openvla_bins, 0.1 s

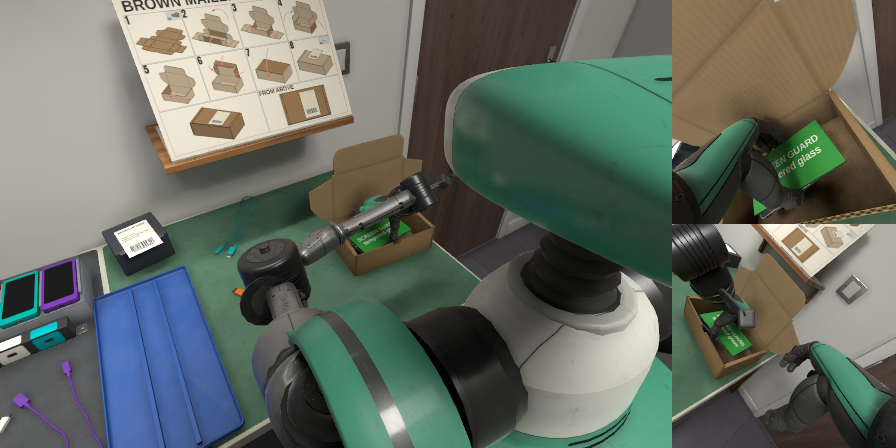R 315 -108 870, -13 70 71, -83 -47 31, 66, tips 15 6 124, 24 87 126, 7 87 126, -10 40 66, -21 39 60. L 108 18 923, -2 74 68, 59 56 -59, 69, tips 15 -3 124, 21 -87 125, 4 -87 125, -12 -87 122, -28 -83 109. Base. Camera 1502, -2 -77 -64

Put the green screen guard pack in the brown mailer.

128 128 128 128 128 128 176 128 128 128 128 128 128 128 128 128 128 128 128 128 128 128 128 128 128 128 128 128 147 129 133 128 128 125 128 128 126 128 128 127 128 128 128 128 128 128 128
